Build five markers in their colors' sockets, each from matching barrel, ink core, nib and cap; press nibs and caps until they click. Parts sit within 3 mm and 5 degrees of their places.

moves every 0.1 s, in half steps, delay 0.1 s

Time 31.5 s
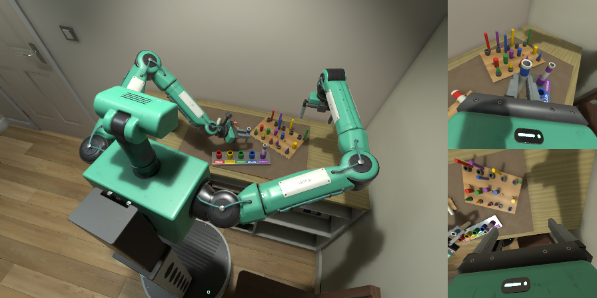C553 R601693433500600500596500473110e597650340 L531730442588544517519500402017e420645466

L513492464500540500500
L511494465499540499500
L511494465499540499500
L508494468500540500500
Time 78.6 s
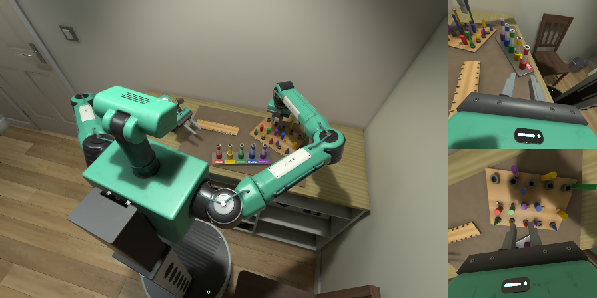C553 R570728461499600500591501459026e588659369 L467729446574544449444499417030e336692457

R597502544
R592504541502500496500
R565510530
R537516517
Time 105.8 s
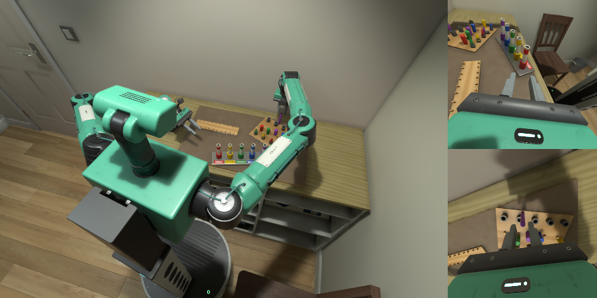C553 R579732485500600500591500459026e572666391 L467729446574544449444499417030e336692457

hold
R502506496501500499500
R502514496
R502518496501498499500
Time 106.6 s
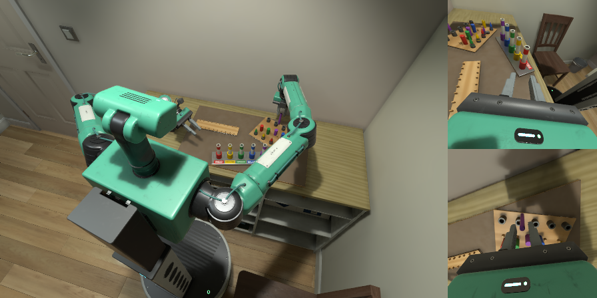C553 R579736485501600501592500460026e572667391 L467729446574544449444499417030e336692457

R499498496501500501483
hold
hold
hold
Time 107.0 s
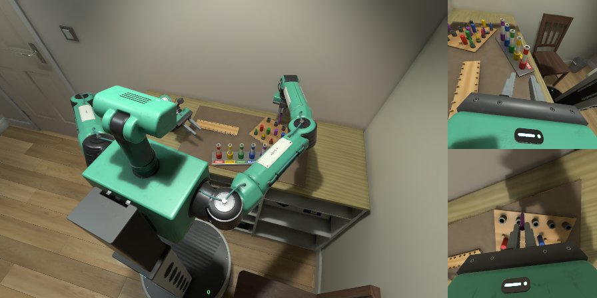C553 R579736485500600502592500460011e573667391 L467729446574544449444499417030e336692457

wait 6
R502472496
R498448491
R486436470
R473444441
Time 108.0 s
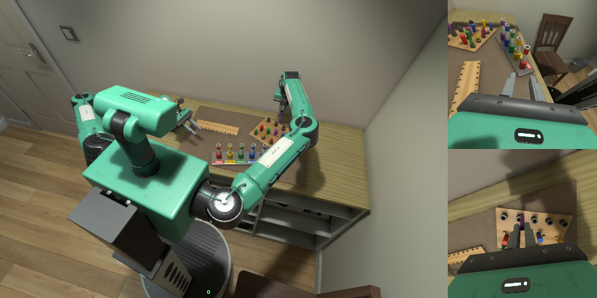C553 R578729484500600502592501460011e573665390 L467729446574544449444499417030e336692457

R464452419e548458434
R459460408e545460431
R455464403499502501500
R453466405
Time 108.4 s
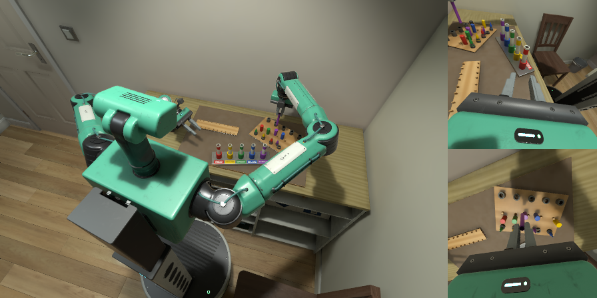C553 R571720467501600502592500460011e583656376 L467729446574544449444499417030e336692457

R452464403
R453464405
R453464405e522478439
R453464405e520478439
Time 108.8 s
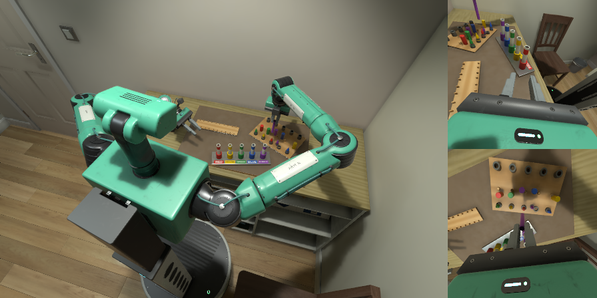C553 R561713448501600502591500459011e591651360 L467729446574544449444499417030e336693457

R454464406e517484441
R457468412e514490447
R467486435e509496465
R479502459
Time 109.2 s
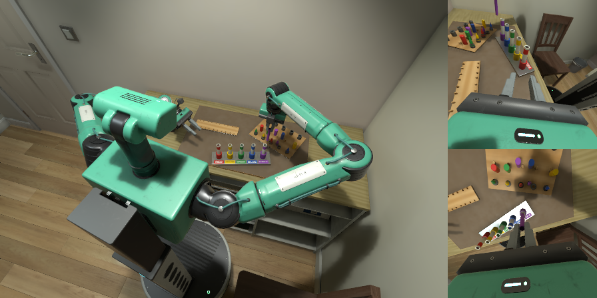C553 R551706428500600502591500459011e595647345 L467729446574544449444499417030e336693457

R491506481
hold
R499500499499500501500
hold
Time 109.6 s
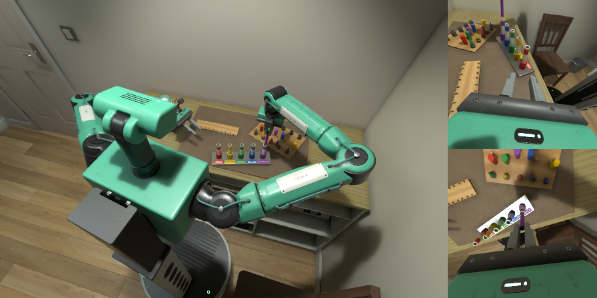C553 R551707426500600501591501459011e596647343 L468729446574544449444499417030e336693457

hold
R499502499
R499506499
R499512499499500499500
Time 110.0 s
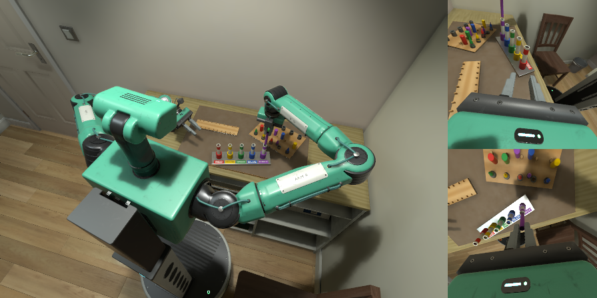C553 R550708426500600501591501459011e595647344 L468729446574544449444499417030e336693457

R499518499
R499534499
R499550499
R500562497
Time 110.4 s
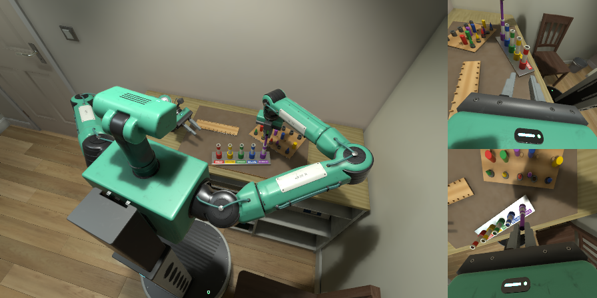C553 R550715427500600500591500459011e596650345 L467729446574544449444499417030e336693457

R500566497e504524510
R499556496e501516510
R497540497
R499520499
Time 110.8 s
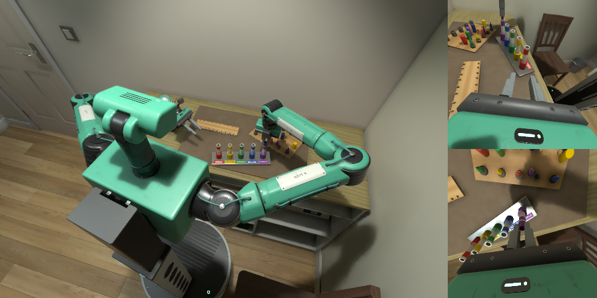C553 R550727426500600500591500459011e596654347 L468729446574544449444499417030e336692457

hold
hold
R500498497
R500498497500500500515
hold
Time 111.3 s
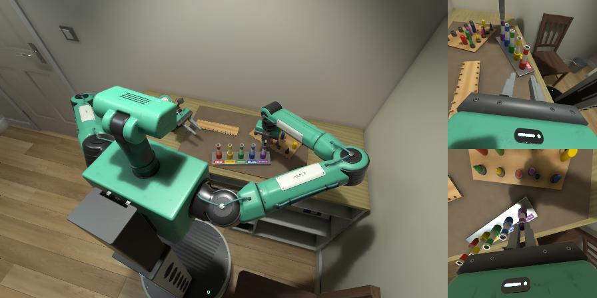C553 R550728426500600500591500459019e596655347 L467729446574544449444499417030e336693457

hold
hold
hold
hold
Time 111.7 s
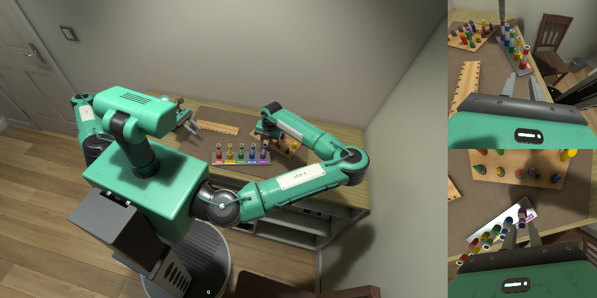C553 R550728426500600500591500459026e596655347 L467729446574544449444499417030e336693457

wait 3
R500488506501498501500
R501484516500494500500
R504502540500492500500
R507528567500490500500
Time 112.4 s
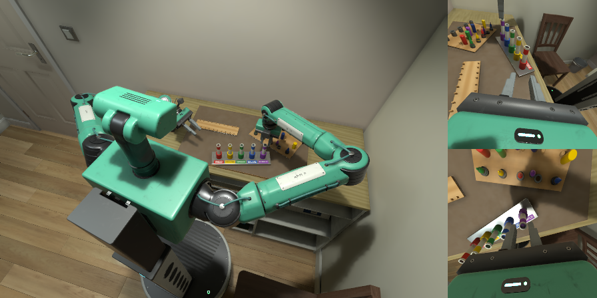C553 R551727429500600500592500462026e595655350 L468729446574544449444499417030e336693457

R509544581500490500500
R509546584501490499500
R509546584501490499500e469524575
R508544580501490499500e466524572
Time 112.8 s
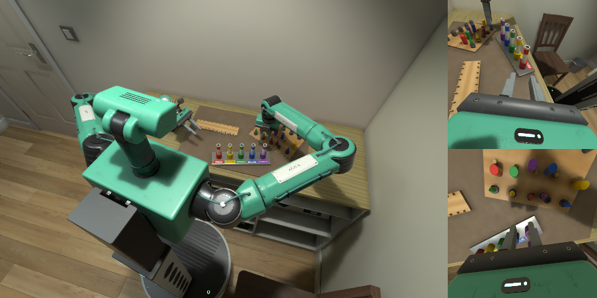C553 R553736446500600500595500468026e590660365 L468729446574544449444498417030e336692457

R506534563503492500500
R505524541503494500500
R503510519
R501502504
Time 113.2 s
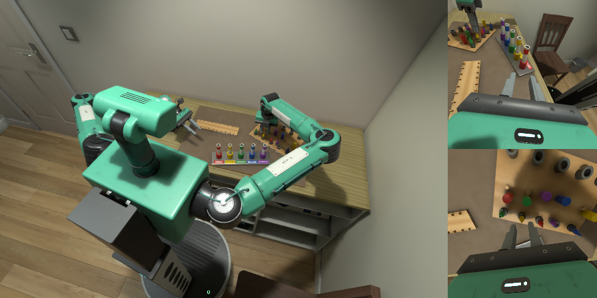C553 R554742458500600500596500473026e586663373 L467729446574544449444499417030e336692457

hold
R500498497
R500500497
R500510497
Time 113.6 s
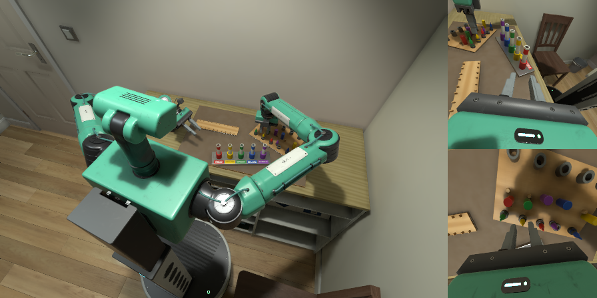C553 R554743459500600501596500473026e586663373 L467729446574544449444499417030e336692457

R499522496499500499500
R499530496
R500534497
R501528499
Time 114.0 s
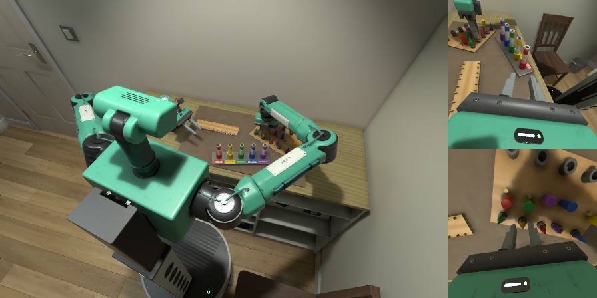C553 R554748458501600500596500473026e586665374 L467729446574544449444499417030e336692457

R500518497
R500508497
hold
hold
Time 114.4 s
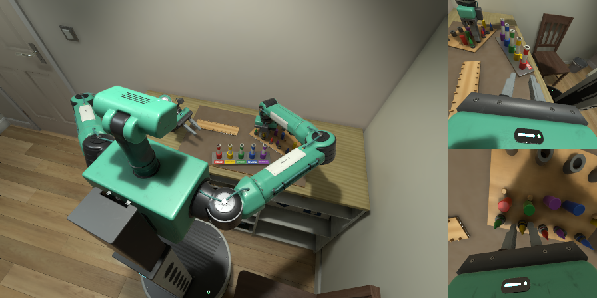C553 R554751458501600500596499473026e586668375 L467729446574544449444499417030e336692457

R499498499500500500474
hold
hold
hold
hold
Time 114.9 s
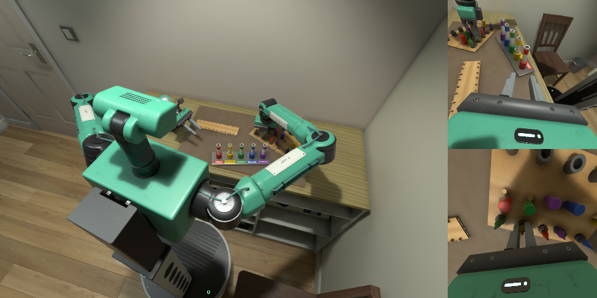C553 R554751458501600500596499473011e585668375 L467729446574544449444499417030e336692457

hold
R499472496
R492448491
R464440473e503464489
R435448453
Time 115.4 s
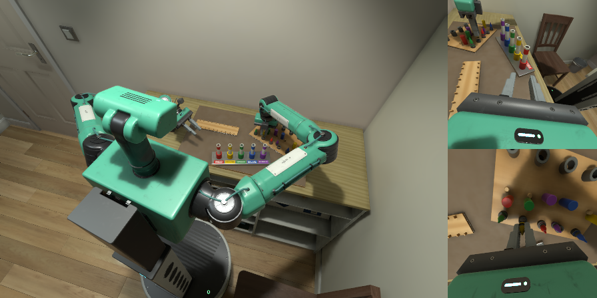C553 R553745457501600500596500473011e586665374 L468729446574544449444499417030e336692457

R420450443
R417454443
R416454441
R413454438499500501500e493468501
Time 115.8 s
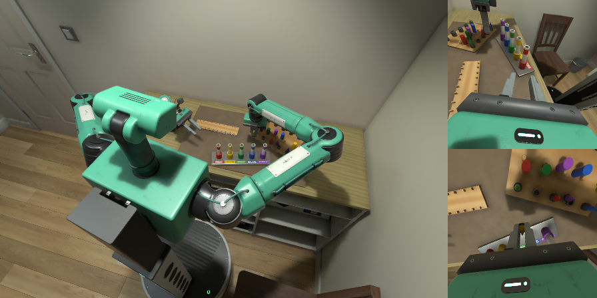C553 R534734445501600501596499473011e587657370 L467729446574544449444499417030e336693457

R413454438e491466502
R413454438e488470508
R417456443e487472512
R423460446499500501500e484472515
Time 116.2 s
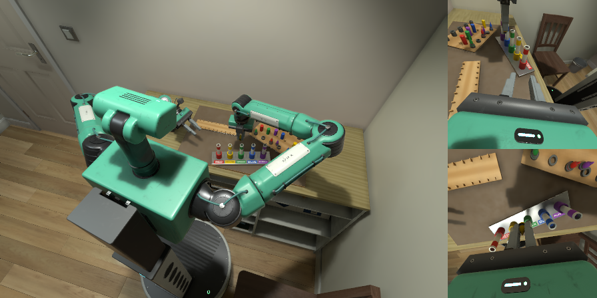C553 R518726434501600501596500473011e585651371 L467729446574544449444499417030e336693457

R444480459e487484515
R466498474
R486506488
hold
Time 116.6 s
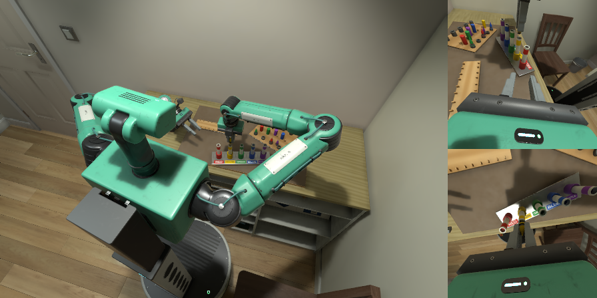C553 R508722427500600500596500473011e582647374 L467729446574544449444499417030e336692457

hold
R500498497
hold
R499504496
R499510496500500503500
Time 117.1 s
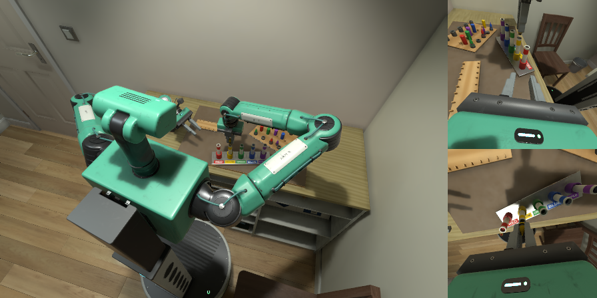C553 R508723427500600500596500473011e582647374 L467729446574544449444499417030e336692457

R500514497
R501516499
R500524497
R500528497
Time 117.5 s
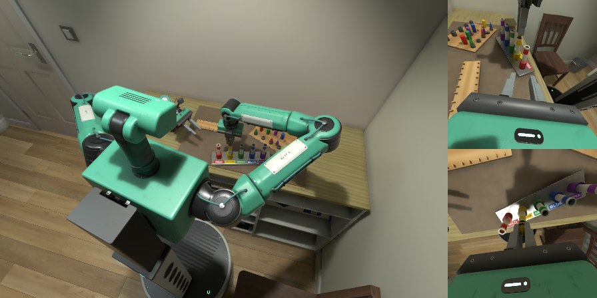C553 R508726426499600500596501473011e583649374 L467729446574544449444499417030e336692457

R500520497
hold
hold
hold
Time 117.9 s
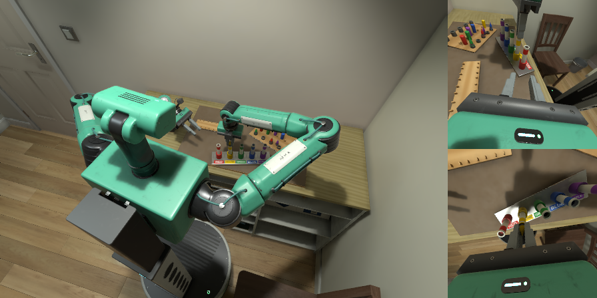C553 R507728427499600500596501473011e582651375 L467729446574544449444499417030e336692457

hold
hold
hold
R502504496500500500513
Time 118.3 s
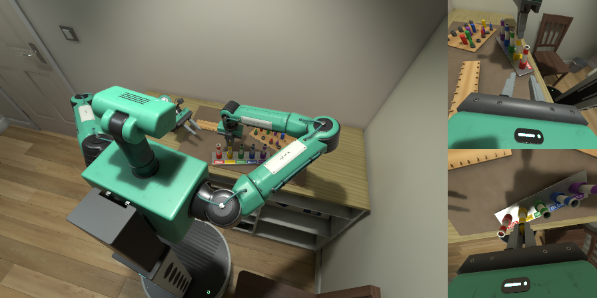C553 R508728427499600500596501473011e582651375 L467729446574544449444499417030e336692457

R502496496
R500494497
hold
hold
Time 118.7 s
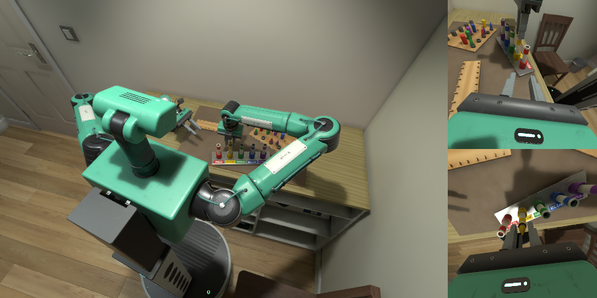C553 R508728427499600500596501473024e583650375 L467729446574544449444498417030e336692457

hold
hold
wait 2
R500476497
R501454499e498474491
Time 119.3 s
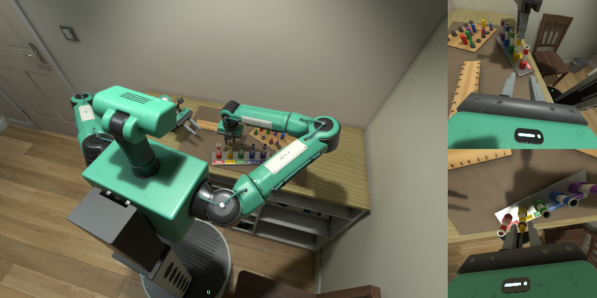C553 R508727426499600500596501473024e583650375 L467729446574544449444499417030e336692457

R507448505
R516462515
R535494535
R552526553
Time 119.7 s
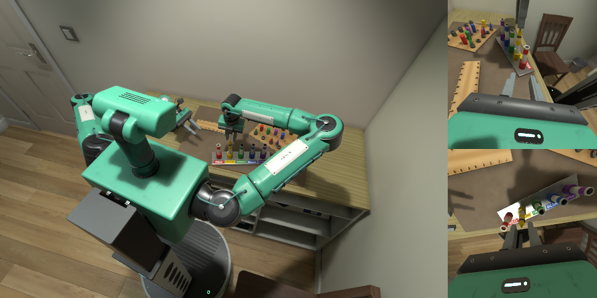C553 R509719428499600500596501473024e583646372 L467729446574544449444499417030e336692457

R561544563
R562546565501500499500e498530515
R562544565e495528518
R562544565e495530518
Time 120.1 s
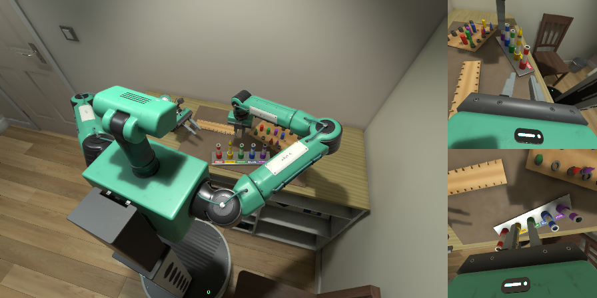C553 R523727443499600500596500473024e583653375 L468729446574544449444499417030e336692457

R562544565e494534520
R564546566501500499500e491534522
R562544565
R558540561
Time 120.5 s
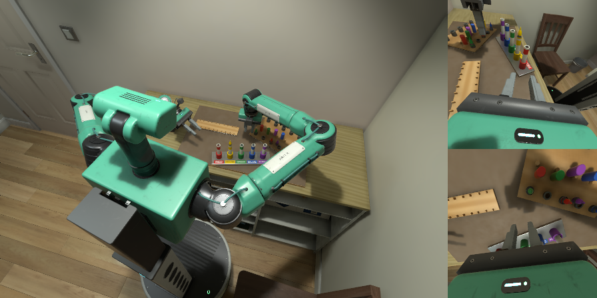C553 R534735455500600500596500473024e582658378 L467729446574544449444499417030e336693457

R546532547
R531522531
R515508516
R503500503501500499500
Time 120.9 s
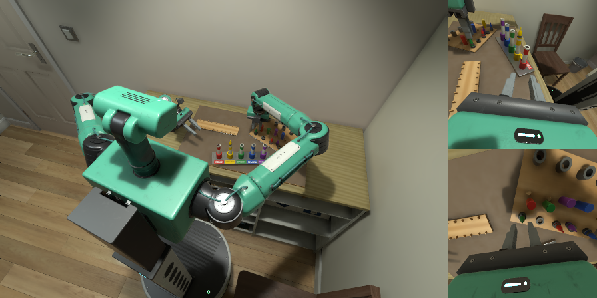C553 R544743466500600500596500473024e580664382 L467729446574544449444499417030e336692457

hold
R500498497
R501500499
R501510499
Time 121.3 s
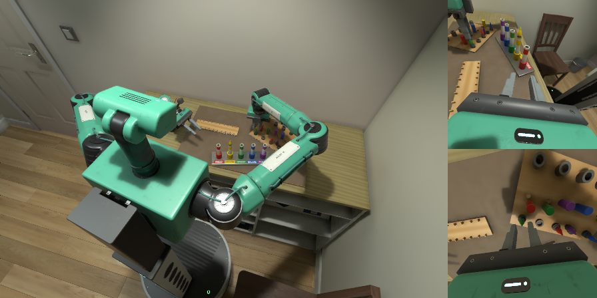C553 R545743466500600500596500473024e580664382 L467729446574544449444499417030e336692457

R499520499501500499500
R499530499
R499532499
R500528497
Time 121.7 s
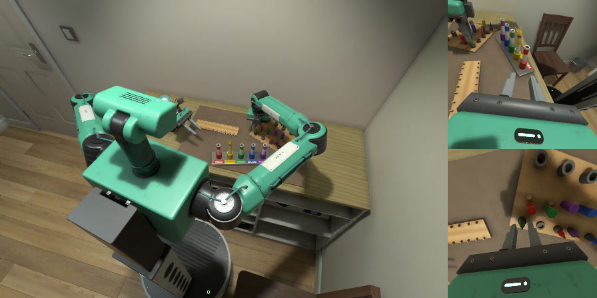C553 R544747467501600501596499473024e579666383 L467729446574544449444499417030e336692457

R500518497
hold
hold
R500498497500500500476
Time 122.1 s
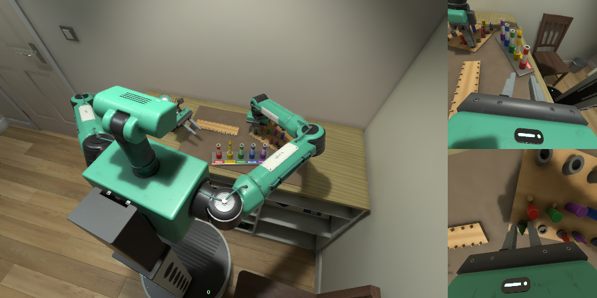C553 R545751467501600501596499473024e579669384 L467729446574544449444499417030e336692457

hold
hold
hold
hold
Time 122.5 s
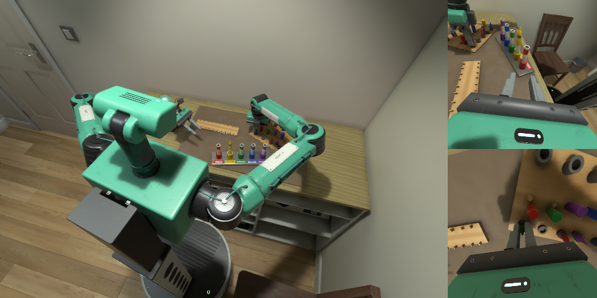C553 R545751467501600501596499473011e579669384 L467729446574544449444499417030e336692457

hold
R500476497
R497452494
R488430478e508460485
R476426457e515454472
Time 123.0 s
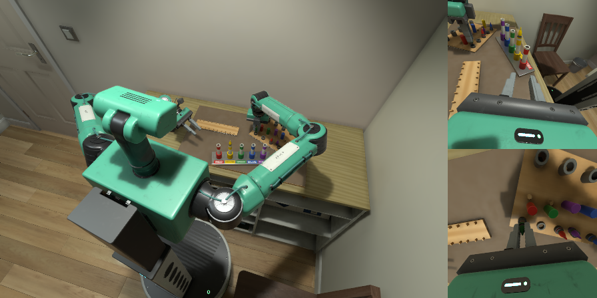C553 R544745466501600501596499473011e580666383 L467729446574544449444499417030e336693457

R466434436e520460465
R459450423499500501500e523468460
R457460420e520474463
R454460417e517474465
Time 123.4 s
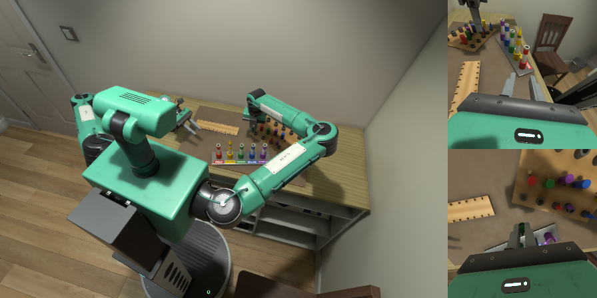C553 R537733453501600501596499473011e584657375 L467729446574544449444499417030e336692457

R454460417499500501500e517478465
R454458417e516474464
R457462420e513480469
R461466428499500501500e510478472
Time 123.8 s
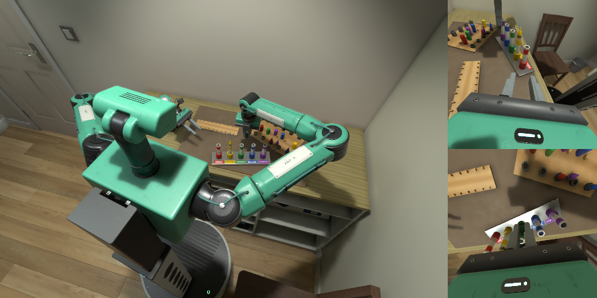C553 R527725436501600501596500473011e587652367 L467729446574544449444499417030e336692457

R471484448e506488483
R484502468
R493506487
hold
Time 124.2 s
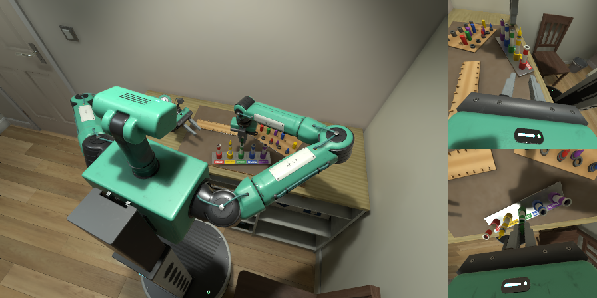C553 R522722427500600501596500473011e589649363 L467729446574544449444499417030e336693457

hold
hold
R499506499
R500512500
R501516499
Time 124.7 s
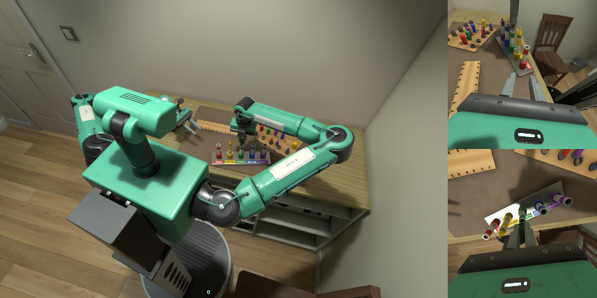C553 R522723427500600501596500473011e589649364 L467729446574544449444499417030e336693457

R500518497
R500524497
R500528497
R500518497
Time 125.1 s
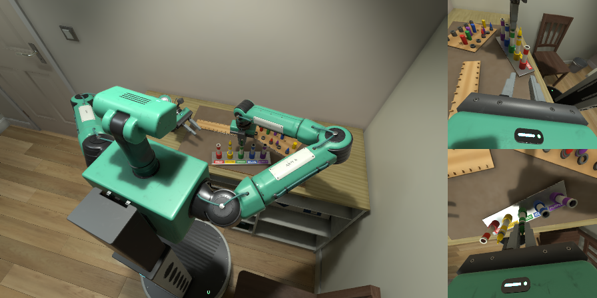C553 R522728427500600501596500473011e589652365 L467729446574544449444499417030e336692457

R499516496
hold
hold
R500506497499500501513
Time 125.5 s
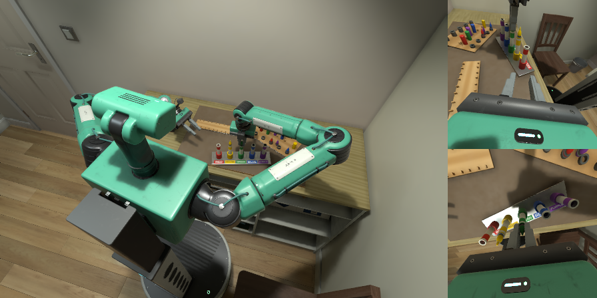C553 R522728427500600501596500473011e589652365 L467729446574544449444499417030e336693457

R502498496
R500494497
hold
hold
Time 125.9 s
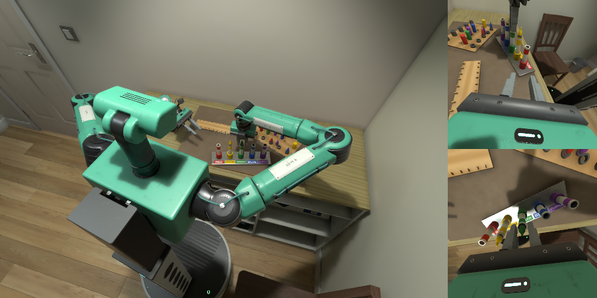C553 R522728427500600500596500473024e589652365 L468729446574544449444498417030e336693457

hold
R501498499
hold
hold
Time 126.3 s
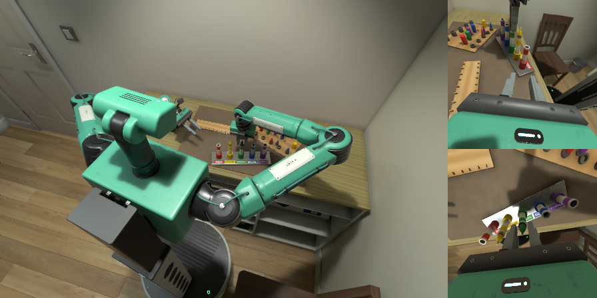C553 R522727427500600500596500473024e589652365 L467729446574544449444499417030e336693457

hold
R500470497
R503442497
R520434501e504470478
